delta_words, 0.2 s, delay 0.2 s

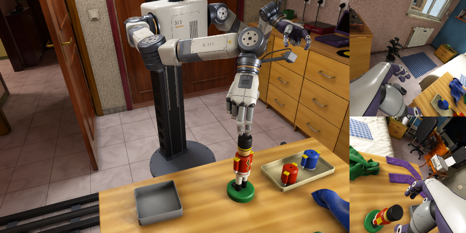R 173 416 610, 1 100 0, -38 0 -92, 66, tips 15 6 124, 24 86 126, 6 89 125, -10 40 66, -21 39 60. L 493 362 1099, -17 55 -82, -99 -12 12, 67, tips 15 -8 125, 23 -89 126, 6 -90 125, -10 -40 65, -21 -39 58. Base. Camera 697, -4 53 85, 100 7 0

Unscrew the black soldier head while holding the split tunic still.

R near 1 tipaway 0 close 2t500501500i500501500m500498500r500500500l500499500 L left 54 down 26 near 89 cw 7 tipright 1 open 9t500507499i500497500m500499500r500500502l500500502
